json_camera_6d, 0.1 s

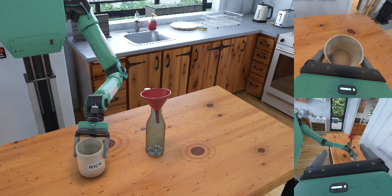R -641 -302 869, 96 14 22, 20 15 -97, 110. L -211 208 915, -3 90 -44, -100 -3 1, 99. Camera 1646, 2 -87 -50
{"right": {"position": [-0.641, -0.302, 0.869], "rotation": [0.173, -0.978, -0.117, 0.201, 0.152, -0.968], "gripper": 0.110}, "left": {"position": [-0.211, 0.208, 0.915], "rotation": [0.004, -0.439, -0.899, -1.000, -0.028, 0.009], "gripper": 0.099}}

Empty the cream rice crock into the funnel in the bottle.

{"right": {"position": [-0.641, -0.302, 0.870], "rotation": [0.173, -0.978, -0.116, 0.201, 0.150, -0.968], "gripper": 0.110}, "left": {"position": [-0.209, 0.215, 0.921], "rotation": [0.004, -0.438, -0.899, -1.000, -0.028, 0.009], "gripper": 0.089}}
